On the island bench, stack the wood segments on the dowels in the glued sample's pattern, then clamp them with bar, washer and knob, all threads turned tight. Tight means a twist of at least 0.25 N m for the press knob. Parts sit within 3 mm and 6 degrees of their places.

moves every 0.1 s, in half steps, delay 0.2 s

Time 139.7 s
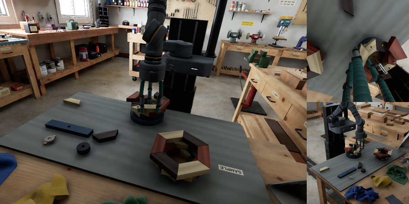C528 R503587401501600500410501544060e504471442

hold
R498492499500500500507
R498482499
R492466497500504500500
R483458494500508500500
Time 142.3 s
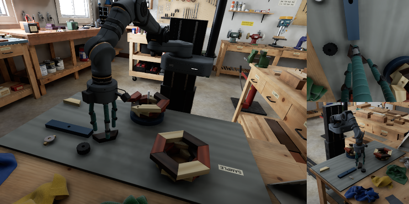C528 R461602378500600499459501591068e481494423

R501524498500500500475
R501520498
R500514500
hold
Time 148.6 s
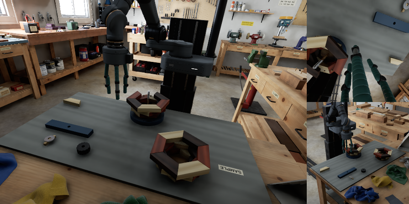C528 R462580418501600500428501430068e483468458

R374550544499472502500
R372556543499472502500e419568516
R373556541500472504500e424576516
R378552542500472504500
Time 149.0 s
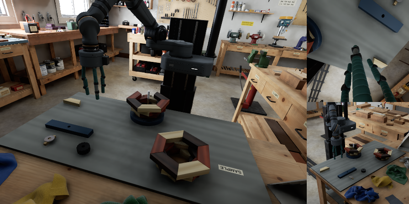C528 R434588427502600500445501416068e466477461

R395542536500476504500
R416530525498482503500
R447518514498488503500
R475508506501494503500
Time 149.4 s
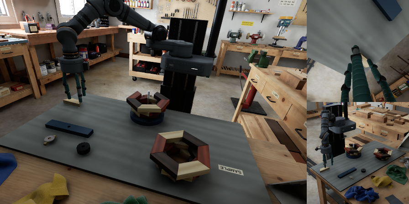C528 R408599437502600500463501407068e450494464

R491502499
hold
hold
hold
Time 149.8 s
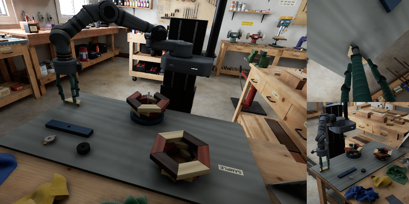C528 R401602439501600500468500405068e446499465

R500506500
R501512498499498502500
R499520497
R500524500500500500475
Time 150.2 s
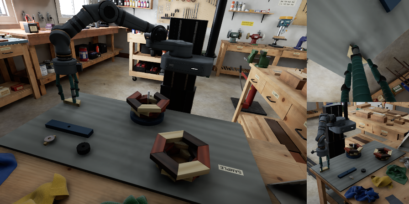C528 R401602439500600500468500405068e446499465

R500522500
R500514500
R500506500
hold
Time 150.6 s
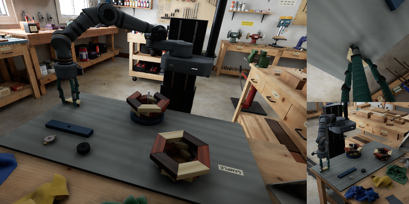C528 R401607439500600500469500405062e445502464

hold
hold
hold
R504496500500504500500
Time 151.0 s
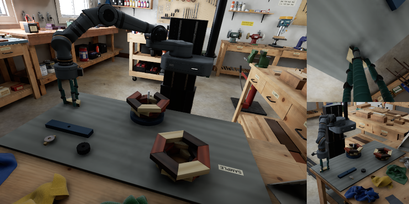C528 R401607439500600500469500405052e445502464

R514488504500512500500
R535468508500528500500
R560446514500546500500
R585422518500564500500
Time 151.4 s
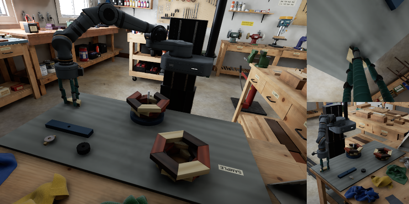C528 R402606439500600500465500406051e446500465

R602410521499576497500
R610412524500584496500e578404537
R610426524500586496500e578422537
R611448522500586496500e574436532
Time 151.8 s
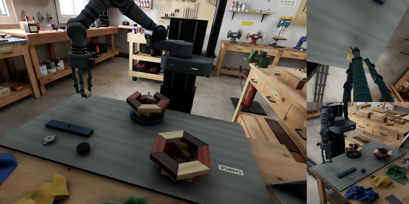C528 R419591443498600499427498431051e458480470

R612470520500586496500
R611488515500586496500
R611496515500586496500
R612500513500586496500
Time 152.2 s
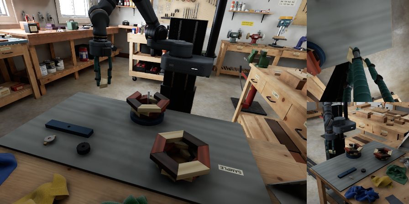C528 R443579447498600499401498490051e475464478

R611500510499586497500
R611500508499586497500
R609500502500588496500e549490512
R607502494500586496500e548500511
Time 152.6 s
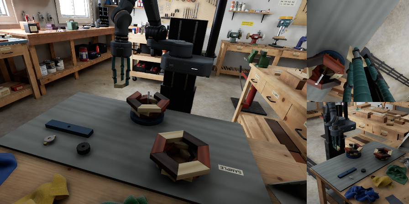C528 R467578450499600500415499552051e488457481

R606504486499582497500
R585512473499572497500e537512483
R560520460500558496500
R533520469500536496500
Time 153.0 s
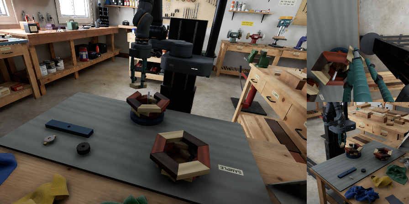C528 R491579450499600500463500593051e500455482

R513514480498518499500
R502508489
R501502498498502499500
hold
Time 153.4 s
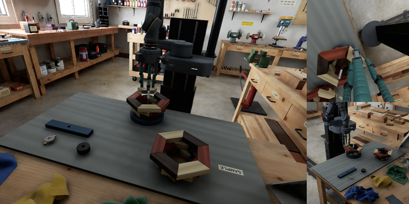C528 R499582443500600501492499600051e503459476

hold
hold
R499502494
R500502493
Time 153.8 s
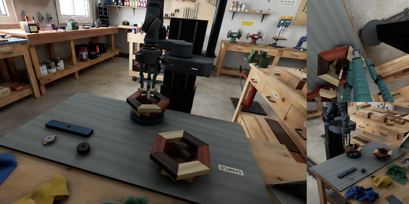C528 R499583443501600500493500600051e503459476

R500506493
R500508493
R500508496
R501508498
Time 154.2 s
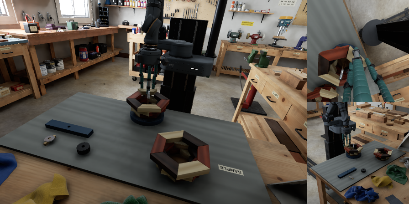C528 R499583442500600500493500600051e503459474

R500512500
R500516500
R500518500
R500520500
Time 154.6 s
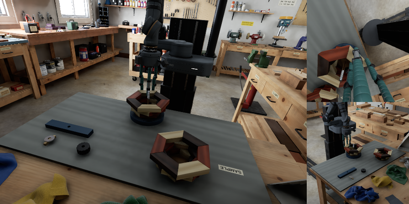C528 R499585441500600500493500600051e503460472

R500518500
hold
hold
R500510500
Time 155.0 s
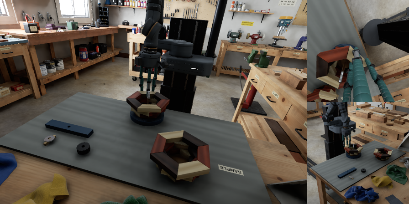C528 R499586441500600499493501600051e502461471

R500502500503500499510
hold
hold
R501498503
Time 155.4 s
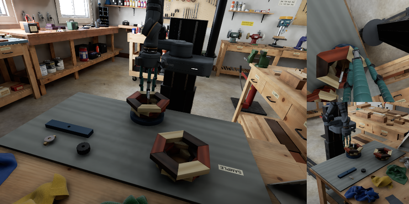C528 R499586441500600500493500600053e503461471

hold
hold
hold
R500492500
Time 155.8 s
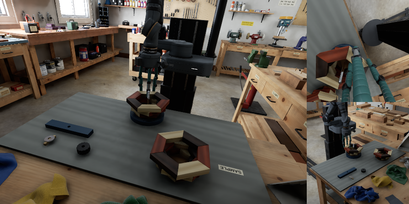C528 R499586442501600500493500600062e502461471

R500484500
R500478500
R500476504
R497484520
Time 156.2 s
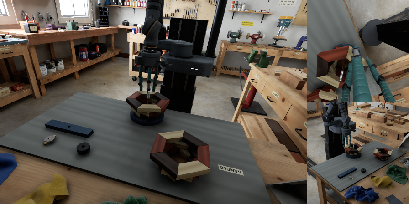C528 R499585442501600500493500600062e503460473

R498496537
R498500537
R498502529
R499508513
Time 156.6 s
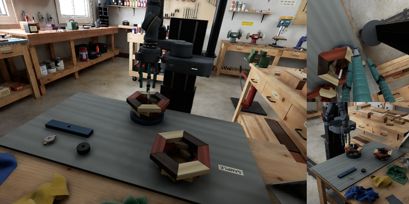C528 R499581446501600500493500600062e503458478

R498516503
R500520500
R500522500
R501524503
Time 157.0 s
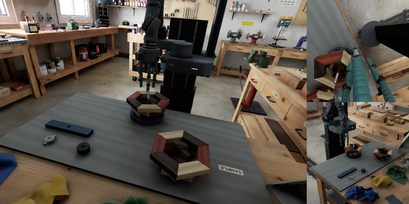C528 R499583450501600500492500600062e503458479

R501528506
R500526507
R501522510
R500510512
